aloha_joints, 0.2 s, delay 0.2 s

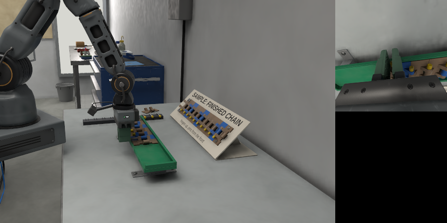R joints 45 28 127 0 25 -16, 310 -250 70, 0 0 -100, 49 87 0, 8. Torso joints 584. Base. Camera -303 -1019 459, 70 65 -29, 69 -73 2
[0.785, 0.489, 2.214, 0.001, 0.444, -0.275, 0.09, 0.584, 0.000, 0.000, 0.000]

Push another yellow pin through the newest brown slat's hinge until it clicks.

[0.765, 0.540, 2.114, 0.002, 0.493, -0.256, 0.00, 0.584, 0.000, 0.000, 0.000]
